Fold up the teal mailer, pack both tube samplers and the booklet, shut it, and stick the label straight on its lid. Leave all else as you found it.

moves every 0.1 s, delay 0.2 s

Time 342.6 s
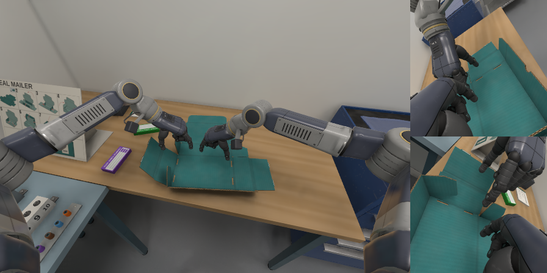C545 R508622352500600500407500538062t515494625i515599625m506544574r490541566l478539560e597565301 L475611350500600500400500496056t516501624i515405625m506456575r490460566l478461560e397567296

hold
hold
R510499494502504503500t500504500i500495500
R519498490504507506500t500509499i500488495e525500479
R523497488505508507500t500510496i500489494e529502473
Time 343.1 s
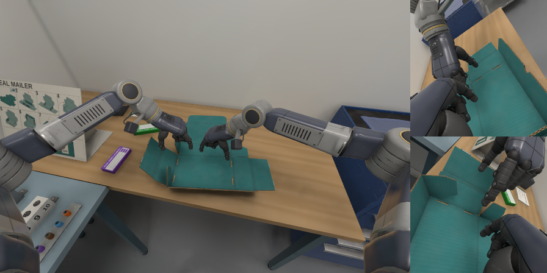C545 R508622351499600500408499538061t515495625i515599625m506544574r490541566l478539560e600566299 L475611349500600500400500496056t516501624i515405625m506456575r490460566l478461560e397567295

R523496488504509507500t500510492i501488485 L504500498
R522497488504509507500t501512484i501491486 L516507498e508500507
R521498489504508507500t501510486i500496493 L528516497e515504512
R521498489505508507500t500504491i500498496 L527523497e515510511
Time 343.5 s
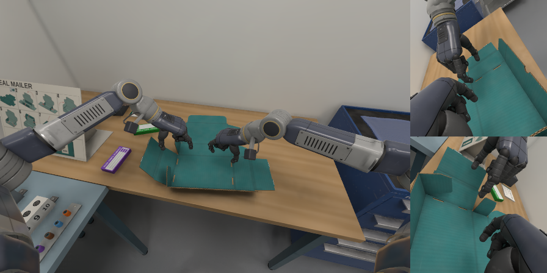C545 R517621348491599507413489548042t515506621i515584618m506544574r490541566l478539560e609566290 L475611349500600500400500496056t516501624i515405625m506456575r490460566l478461560e397567296

R521498488505508507500t499501499i500499499 L519530497e512516507
R519499486504506507500t499505500i501493497m500500498r500500498l501500498 L509536498e507519502
R517499484504505506500t500502500i500499500m500499500r500499500l501500500 L502540498e505521499
R514502481504503506500t501500498i500501499m500500501 L499542499e505523498
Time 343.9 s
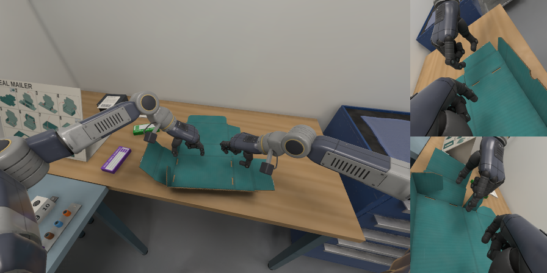C545 R527620343480597517423474558030t516515608i516577608m506544574r490541566l478539560e620571271 L486623349500600499400500496056t516501624i515405625m506456575r490460566l478461560e402573300

R510505479504501506500i500503500m500500501r500500501 L499540499e505520498
R507508476504499506500i500502500 L499528499e504515498
R505509473504498506500t500499500 L499514499
R503510470503496505500 L500508499
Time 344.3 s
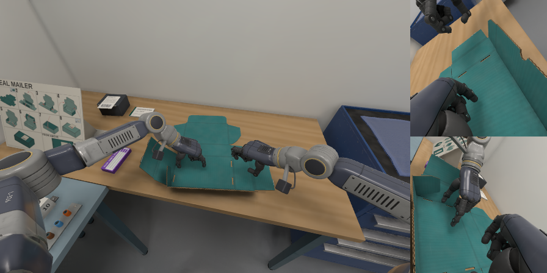C545 R532621336473594523428465559029t516517607i516577607m506543574r490540566l479539560e624576259 L486639349500600500400500496056t516501624i515405625m506456575r490460566l478461560e404580299

R500512468503494505500 L499509499
R499513468504493505500 L499512499
R499514472504493505500 L499515499
R499519489 L498516499t499498501
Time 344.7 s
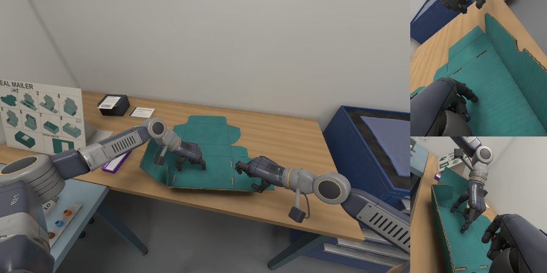C545 R533626324464589526428455553030t516516607i516578608m506543574r490540566l479539560e622588241 L487643350501600500400501496056t515502624i515406625m506456575r490460566l478461560e405583299

R500524507e492516502 Li500498500
R501526515e494514511 Lt500497501
R501524517e493514511 Li501497500
R503510518e497508514 Lt500496501
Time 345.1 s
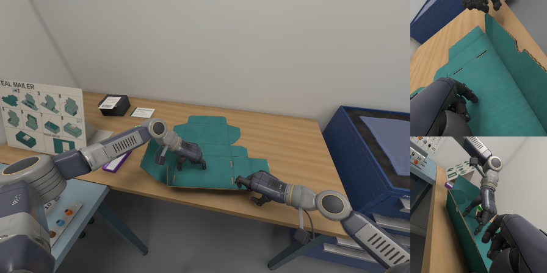C544 R532635320458586527427450547030t516516607i516578608m506543574r490540566l479539560e615601232 L487643350501600501400501496057t515503624i515407625m506456575r490460566l478461560e405583300

R506496520500499499500e503499518
R503490524499497498500e508491530 Li500496500
R495488527498495496500 Lt499496501
R486489527497492494500 Li500496500
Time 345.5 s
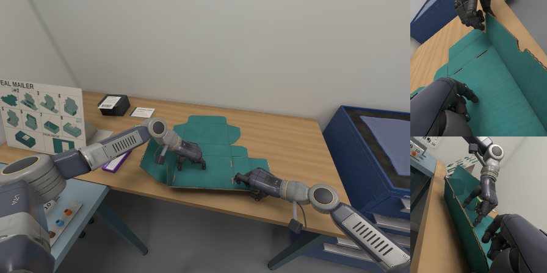C544 R534638328458587526426451546030t516516607i516578608m506543574r490540566l479539560e615601241 L487642350501600500400501496056t515503624i515407626m506456575r490460566l478461560e405583300

R478491524496490492500t499501500 Lt499497501i500498500
R471494519495489491500 Lt500491501i500506501m500500498r500500499l500500499
R467498513496489491500e491475557 Lt500482501i501515501m500500497r500500497l501500497
R464502505497489491500e487477551 Lt501471500i502527499m500500497
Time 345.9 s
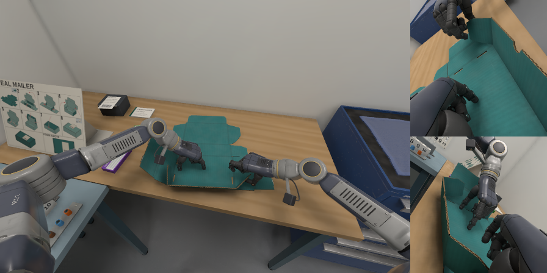C544 R527633338464592516416461538030t516516607i516578608m506543574r490540566l479539560e616592266 L487642350501600500400501496056t515502625i515407626m506456575r490460566l478461559e405583300

R464506498497489490500e483482544 Lt501465499i502531498m500500497r500500497l501499497
R469509491498489490500e482484537 Lt501467499m500500497r500500497l501499497
R475511487498489491500t500501499e484486529 Lt501474498i502522498m500500497
R482511486498491493500 Lt500486499i501507499m500500497r500500497l500500498
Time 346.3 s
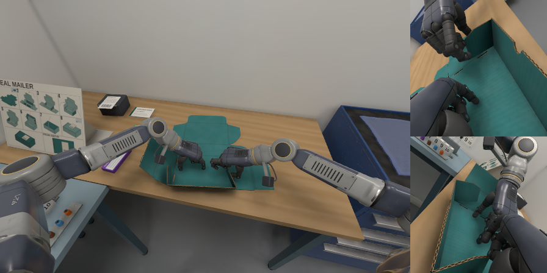C544 R513635338476597506406476525030t516516607i516578608m506543574r490540566l479539560e609583286 L487642350501600500400501496044t515496626i515417627m506456571r490460562l479461556e405583300

R487509488499494495500 Lt500495500i500498500m500500497l500500498
R492506491500497497500 Lt500502500i500493500m500500497r500499497l500500498
R497500496t501499500 Lt500506500i500491500m500500497l500499498
R501480505500500499500 Lt500508500i500489500m500499498l500499499
